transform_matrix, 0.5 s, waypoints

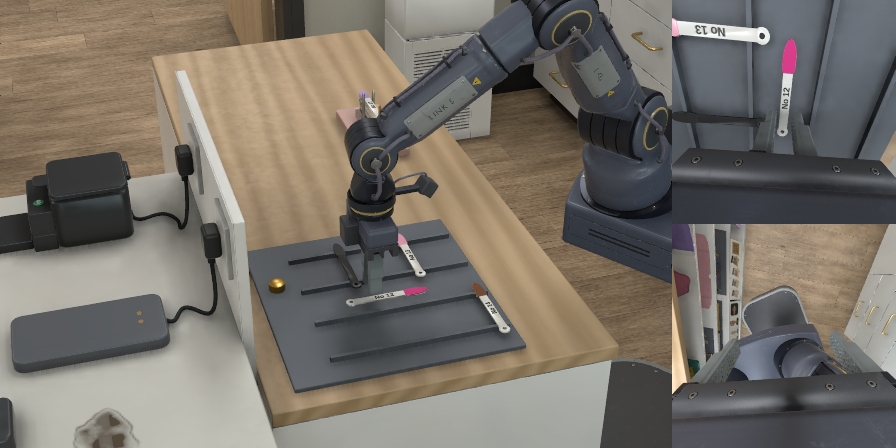R 251 -169 281, 0 0 -100, -31 -95 0, 110. L 227 615 44, 0 0 -100, -84 55 0, 18. Base. Camera -666 1672 1000, 57 -63 -53, -75 -66 -2
right matrix: 0.952 -0.306 -0.003 0.251 -0.306 -0.952 0.003 -0.169 -0.003 -0.002 -1.000 0.281; gripper: 0.110
left matrix: -0.548 -0.837 -0.001 0.227 -0.837 0.548 -0.002 0.615 0.002 -0.001 -1.000 0.044; gripper: 0.018
base: 0.000 0.000 0.000

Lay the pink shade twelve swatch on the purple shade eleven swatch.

right matrix: 0.952 -0.306 -0.003 0.251 -0.306 -0.952 0.003 -0.169 -0.004 -0.002 -1.000 0.281
left matrix: -0.548 -0.836 -0.001 0.226 -0.836 0.548 -0.003 0.615 0.003 -0.001 -1.000 0.019
